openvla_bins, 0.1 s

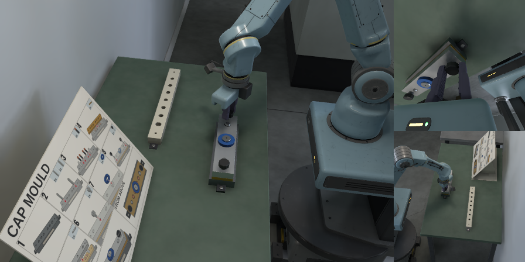R 92 -58 1060, -5 75 66, 57 -52 63, 24. Camera 724, 5 -75 -66

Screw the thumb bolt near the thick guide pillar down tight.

129 129 127 126 159 155 0
